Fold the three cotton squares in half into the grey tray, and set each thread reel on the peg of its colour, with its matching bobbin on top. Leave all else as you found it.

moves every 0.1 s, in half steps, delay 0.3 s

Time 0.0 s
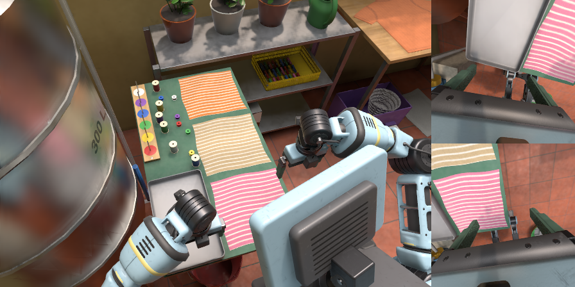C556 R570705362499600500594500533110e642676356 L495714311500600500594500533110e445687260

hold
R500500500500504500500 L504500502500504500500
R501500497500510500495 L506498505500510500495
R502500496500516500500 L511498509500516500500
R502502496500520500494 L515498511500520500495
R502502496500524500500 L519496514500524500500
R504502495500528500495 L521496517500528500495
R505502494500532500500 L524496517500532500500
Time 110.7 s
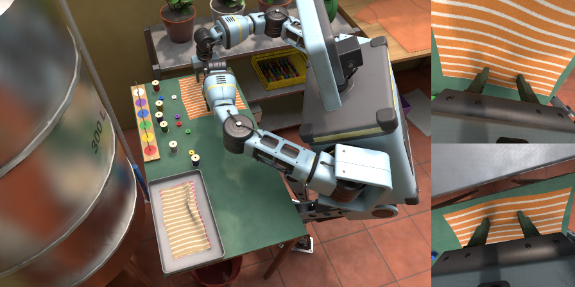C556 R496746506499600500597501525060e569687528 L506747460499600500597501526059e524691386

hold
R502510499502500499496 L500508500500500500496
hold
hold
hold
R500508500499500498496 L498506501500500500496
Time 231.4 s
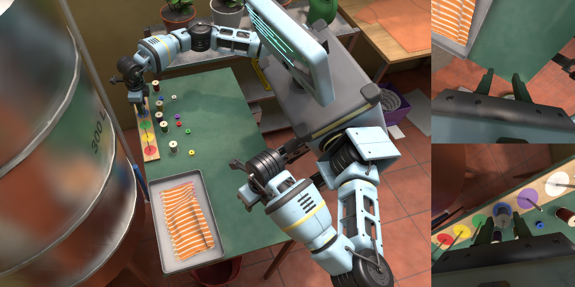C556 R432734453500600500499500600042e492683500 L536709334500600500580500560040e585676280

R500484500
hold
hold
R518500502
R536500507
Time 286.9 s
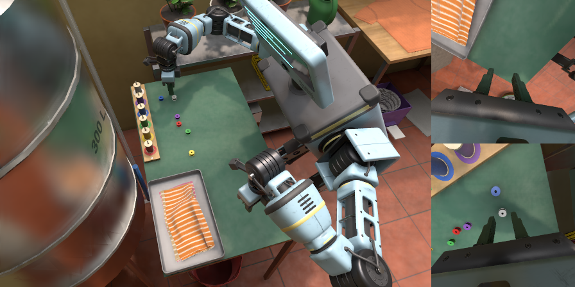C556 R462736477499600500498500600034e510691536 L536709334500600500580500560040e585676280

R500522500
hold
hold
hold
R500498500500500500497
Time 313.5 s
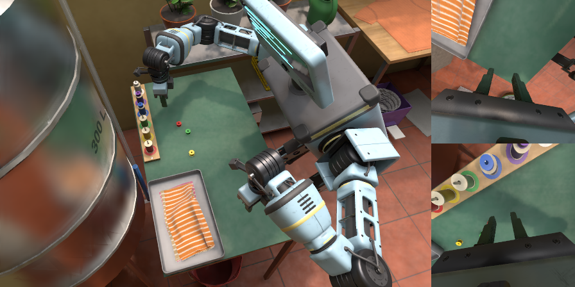C556 R460728451500600500498500600032e496689516 L536709334500600500580500560040e585677280

R529528468e494510485
R520534479
R509540489
R503544498
R500542500
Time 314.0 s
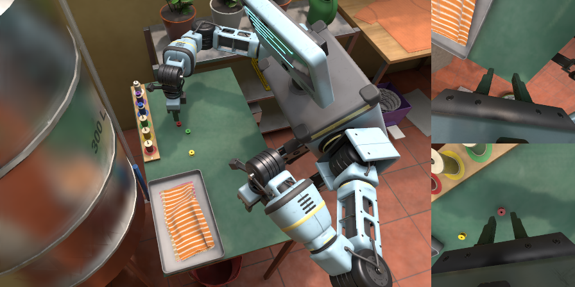C556 R470736440500600501498499600032e495692511 L536709334500600500580500560040e585676280

R498534501
R500520500
hold
hold
R500498500498500501497
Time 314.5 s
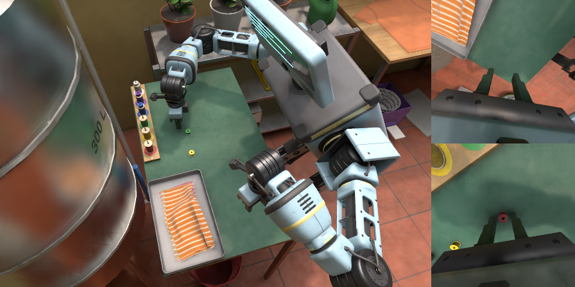C556 R470745440501600500498500600032e495696511 L536709334500600500580500560040e585676280

hold
R500500500500500500497
hold
R500500500500500500497
hold
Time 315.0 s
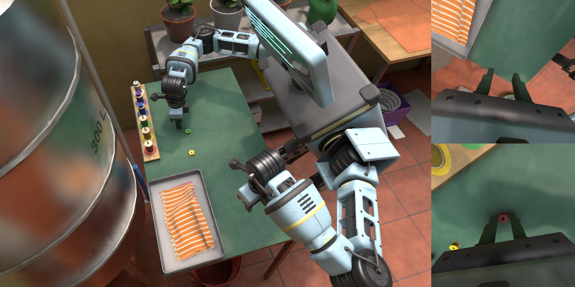C556 R470745440500600500498500600027e495696512 L536709334500600500580500560040e585676280

R500500500500500500497
hold
R500500500500500500497
hold
hold
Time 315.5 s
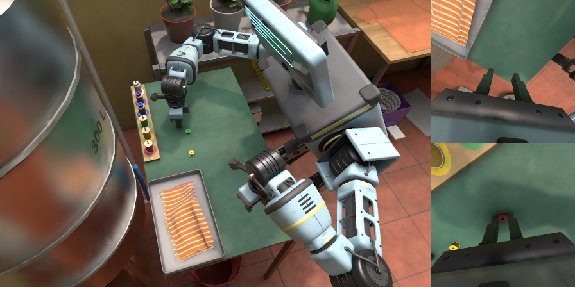C556 R470745440500600500498500600020e495696512 L536709334500600500580500560040e585676280

hold
R500482500
R497462499
R496444498
R497438495
R489436484
R478440471
R467450455
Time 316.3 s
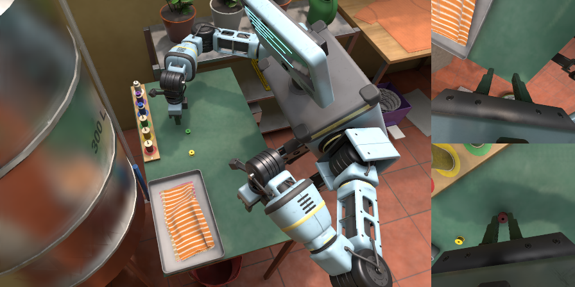C556 R469736440500600500498500600020e494692511 L536709334500600500580500560040e585676280

R460462445
R458478442
R455492441
R455500441
R454500440
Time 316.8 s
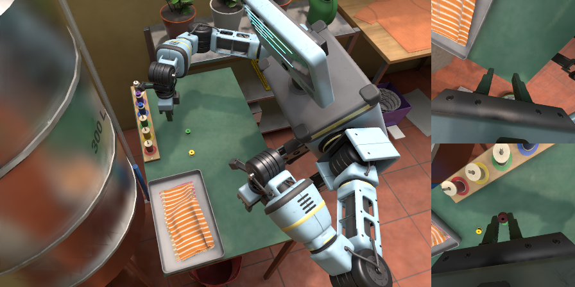C556 R462722429500600500498500600020e490685495 L536709334500600500580500560040e585676280

R454502440501500502500
R459504443
R467506455
R476508468
R486506483
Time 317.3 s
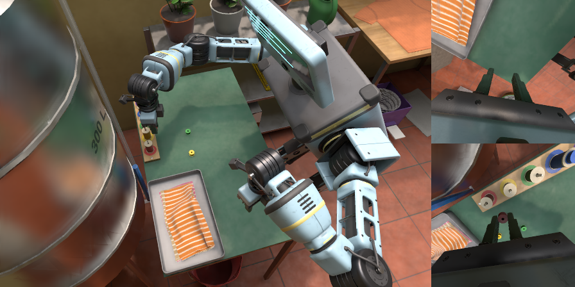C556 R449722412501600500498500600020e490683473 L536709334500600500580500560040e585676280

hold
R498500501
hold
hold
R500502500
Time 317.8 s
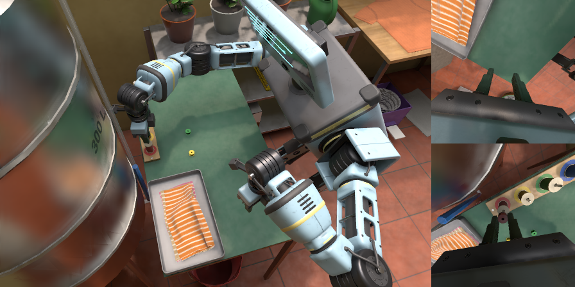C556 R445723406501600500498500600020e491683466 L536709334500600500580500560040e585676280

R500506500498500501500
R500508500
R500510500
R500510500
R500510500
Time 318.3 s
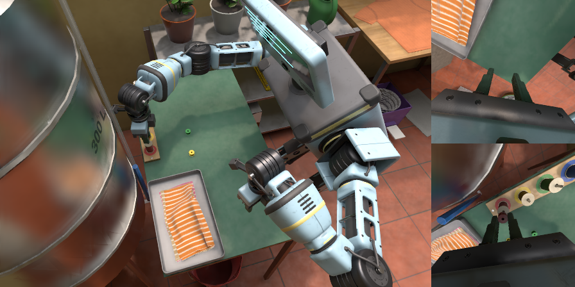C556 R445724406500600500498500600020e491683466 L536709334500600500580500560040e585676280

R500510500
R500512500
R500512500
R500510500
R500508500
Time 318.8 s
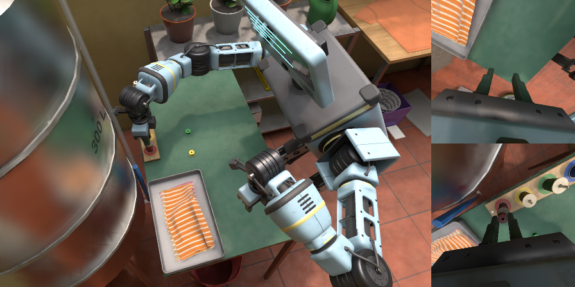C556 R445727406500600500498500600020e491685467 L536709334500600500580500560040e585676280

R502508499
R502506499
R500506500
R500506500
R500506500
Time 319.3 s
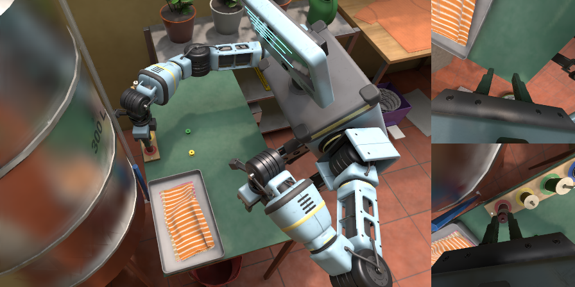C556 R445729406500600500498500600020e491686467 L536709334500600500580500560040e585676280

R500500500
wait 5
R500500500500500500512
hold
hold
hold
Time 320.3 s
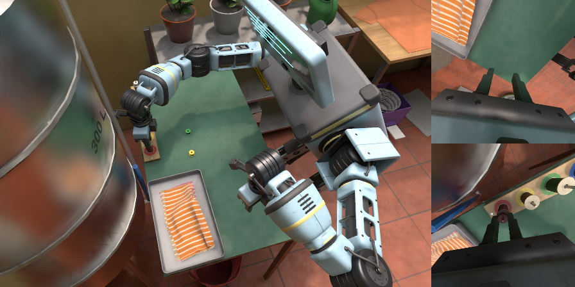C556 R445730406500600500498500600021e490686467 L536709334500600500580500560040e585676280

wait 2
R500498500
R500492500
R500486500
R500480500
R500474500
R500480500
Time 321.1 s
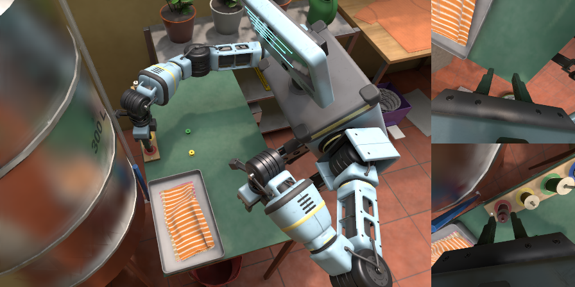C556 R445729406500600499498500600032e491686467 L536709334500600500580500560040e585676280

R500490500
hold
hold
R503502501
R516502501
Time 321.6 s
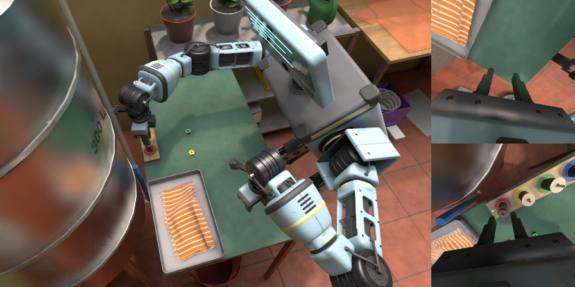C556 R445724406500600500498500600032e491683466 L536709334500600500580500560040e585676280

R530502501
R544502501
R557502502502502499500
R568506500
R574510495
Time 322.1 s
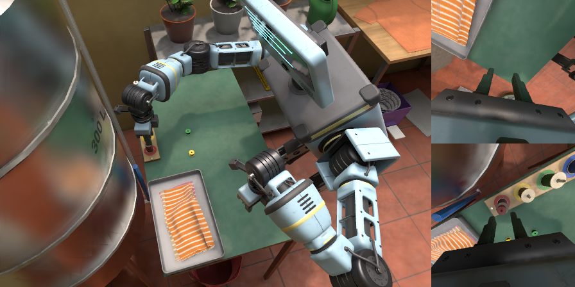C556 R449725407500600500498500600032e490685471 L536709334500600500580500560040e585676280

R579514495
R579518495
R575524492
R569528491
R554532494
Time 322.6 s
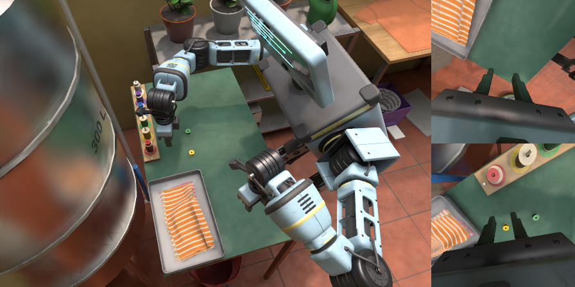C556 R469727406500600500499500600032e489688478 L536709334500600500580500560040e585676280

R539536497
R522542500
R507546500
R500546500
R499538498
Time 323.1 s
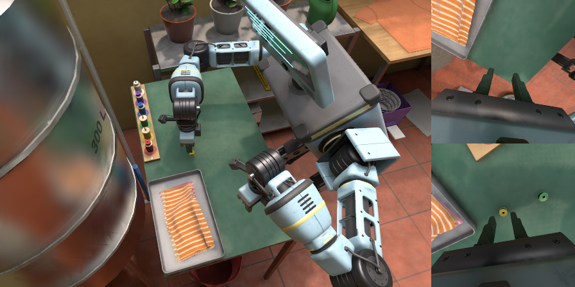C556 R484736404500600501499499600032e489694480 L536709334500600500580500560040e585676280

R500522500
hold
hold
hold
R500500500500500500497
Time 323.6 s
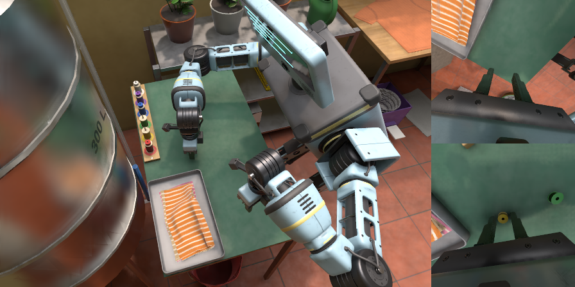C556 R484745404500600501499499600032e490698480 L536709334500600500580500560040e585676280

hold
R500500500500500500497
hold
R500500500500500500497
hold
R500500500500500500497
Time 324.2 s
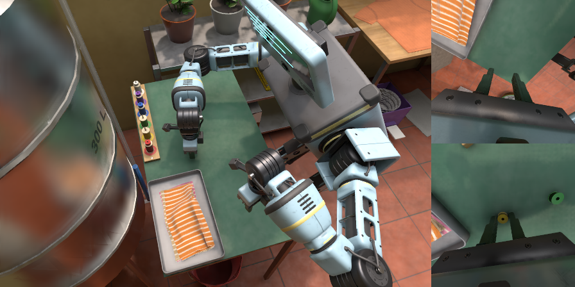C556 R484745404500600501499499600027e490698480 L536709334500600500580500560040e585676280

hold
R500500500500500500497
hold
hold
hold
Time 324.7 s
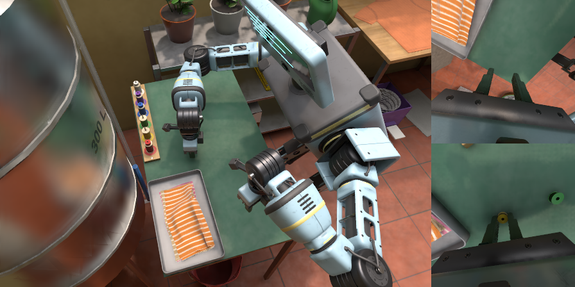C556 R484745404500600501499499600020e490698480 L536709334500600500580500560040e585676280

R500482500
R500464500
R497448499
R494442502
R485440506
R474444511
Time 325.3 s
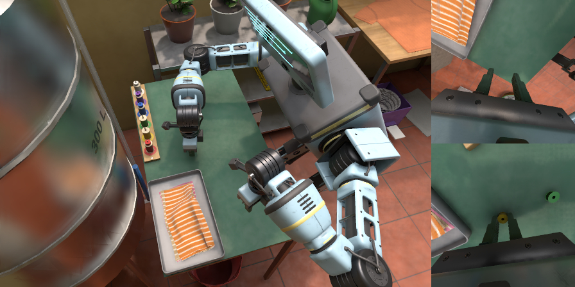C556 R484740404500600501499499600020e489695480 L536709334500600500580500560040e585676280

R455450519e501452512
R439458525e502450518
R433472526e502472513
R433488526500498500500e501488509
R433498526
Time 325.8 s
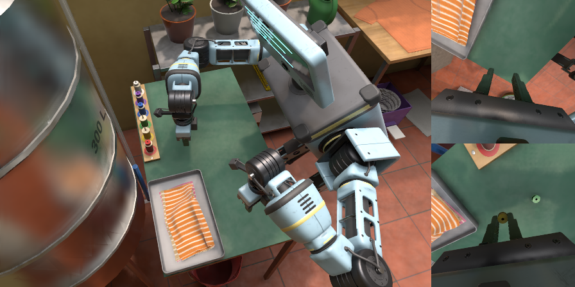C556 R477725408500600500499500600020e489684482 L536709334500600500580500560040e585676280

R430496526
R430500529
R432500528
R435502525
R440504522
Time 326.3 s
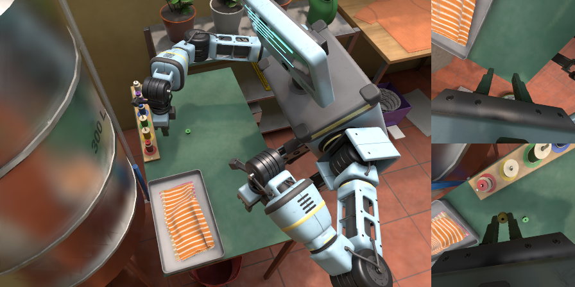C556 R458722415501600500498500600020e490682483 L536709334500600500580500560040e585676280

R450506520
R466508514
R483506507
hold
hold
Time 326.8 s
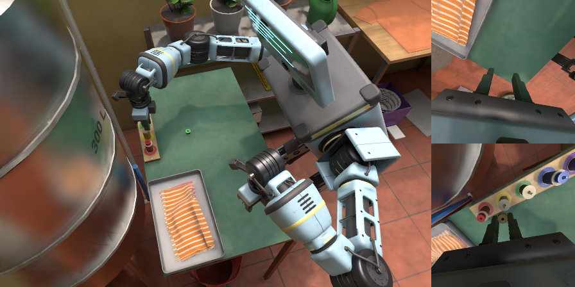C556 R442723421501600500498500600020e490682479 L536709334500600500580500560040e585676280

hold
hold
R498502501498500501500
R498504501
R500508500
R500510500
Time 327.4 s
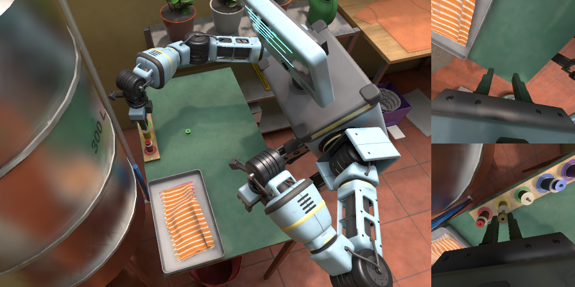C556 R441724422500600500498500600020e490682479 L536709334500600500580500560040e585676280

R500510500
R500510500
R500512500
R500512500
R500510500
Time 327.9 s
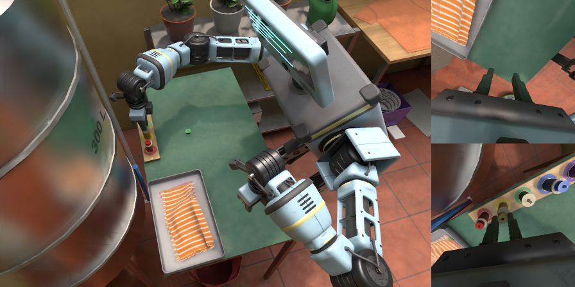C556 R441726422500600499498501600020e489683480 L536709334500600500580500560040e585676280

R500508500
R500508500
R500508500
R500506500
R500506500
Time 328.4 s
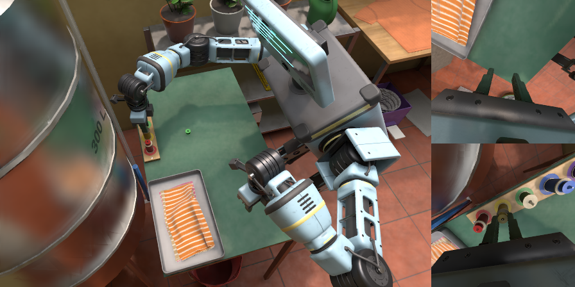C556 R441729422500600499498501600020e489685480 L536709334500600500580500560040e585676280

R502506499
R502506499
hold
hold
R500500500
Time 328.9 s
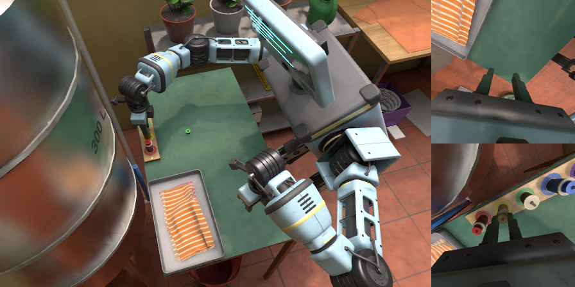C556 R441730422500600499498501600020e489686480 L536709334500600500580500560040e585676280

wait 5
R500500500500500500512
hold
hold
hold
hold
R500498500
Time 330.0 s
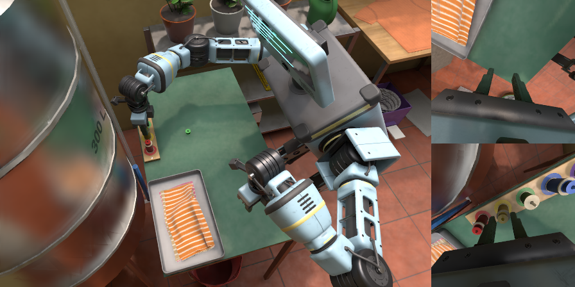C556 R441730422500600499498501600032e489686480 L536709334500600500580500560040e585676280

R500494500
R500486500
R500480500
R500474500
R500478500
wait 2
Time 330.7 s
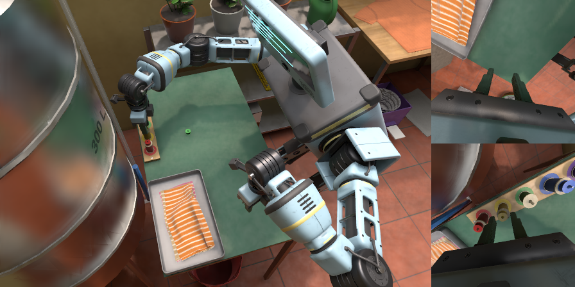C556 R441727422500600499498501600032e489684480 L536709334500600500580500560040e585676280

hold
R514500503
R531500506
R546502507
R557504509502502499500
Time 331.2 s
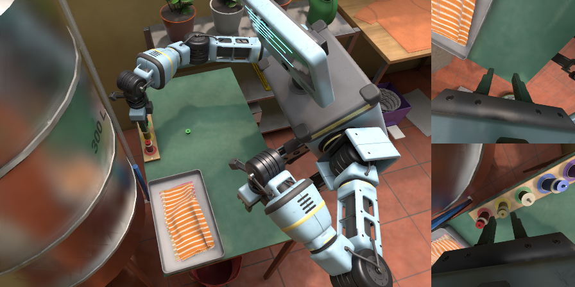C556 R442725422500600499498501600032e489683481 L536709334500600500580500560040e585676280

R565506514
R571508515
R576512516
R577518517
R575524517
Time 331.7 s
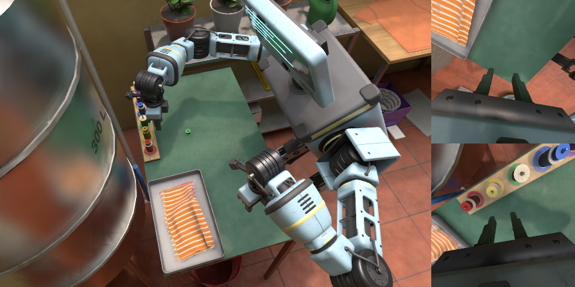C556 R458726425499600500499500600032e490685493 L536709334500600500580500560040e585676280

R569526516
R555530513
R538534510
R519542504
R507548500e502518506
